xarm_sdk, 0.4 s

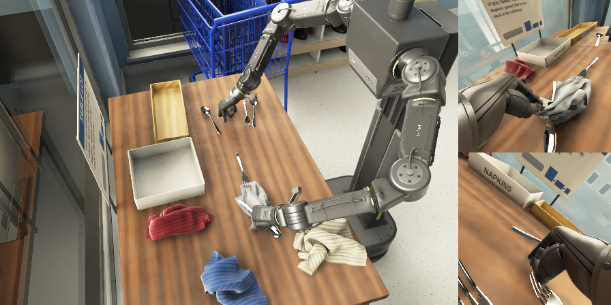R 545 -250 810, 14 15 -98, 99 6 15, 0, tips 17 37 68, 14 42 105, 5 36 62, -9 34 55, -19 32 51. L 556 299 892, -16 -39 -90, -91 42 -2, 0, tips 13 -37 103, 18 -42 105, 4 -39 106, -11 -38 102, -23 -39 91. Base. Camera 789 919 1906, -14 -66 -74, -97 24 -3
right.set_servo_cartesian([545.2, -250.3, 809.7, 171.3, -8.0, 94.5])
right.set_gripper_position(0)
right.move_thumb(17.3, 36.9, 67.7)
right.move_index(14.1, 42.4, 105.2)
right.move_middle(5.2, 36.3, 62.4)
right.move_ring(-8.8, 33.7, 55.5)
right.move_little(-18.8, 32.2, 50.6)
left.set_servo_cartesian([556.4, 299.3, 892.0, -178.8, -25.2, -115.2])
left.set_gripper_position(0)
left.move_thumb(12.5, -37.2, 103.3)
left.move_index(18.1, -41.8, 105.4)
left.move_middle(3.8, -39.0, 106.1)
left.move_ring(-10.7, -38.1, 102.3)
left.move_little(-22.8, -39.0, 91.1)
base.move(0.0, 0.0, 0.0)

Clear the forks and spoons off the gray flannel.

right.set_servo_cartesian([542.8, -314.0, 805.3, 171.6, -7.9, 94.3])
right.move_thumb(17.0, 36.5, 68.1)
right.move_index(13.0, 46.9, 105.4)
right.move_middle(5.1, 36.2, 62.9)
right.move_ring(-8.8, 33.7, 55.4)
right.move_little(-18.8, 32.2, 50.5)
left.set_servo_cartesian([556.9, 299.0, 891.9, -178.9, -25.1, -115.2])
left.move_thumb(14.8, -51.8, 97.1)
left.move_index(16.1, -29.0, 99.9)
left.move_middle(4.3, -32.0, 102.2)
left.move_ring(-10.6, -38.7, 102.1)
left.move_little(-22.6, -38.9, 91.3)
base.move(0.0, -0.1, 0.0)
